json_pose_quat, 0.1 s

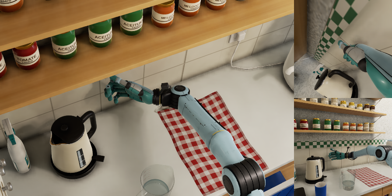R 453 -730 208, 99 14 -9, 14 -99 0, 0, tips 77 114 95, 27 95 125, 6 100 132, -16 93 126, -38 81 108. Camera 813 127 1467, -31 -52 -80, -89 45 5
{"arm": {"position": [0.453, -0.730, 0.208], "rotation": [0.047, -0.736, -0.053, -0.673], "gripper": 0.000, "thumb": [0.077, 0.114, 0.095], "index": [0.027, 0.095, 0.125], "middle": [0.006, 0.100, 0.132], "ring": [-0.016, 0.093, 0.126], "little": [-0.038, 0.081, 0.108]}}

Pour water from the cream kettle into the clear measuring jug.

{"done": true}
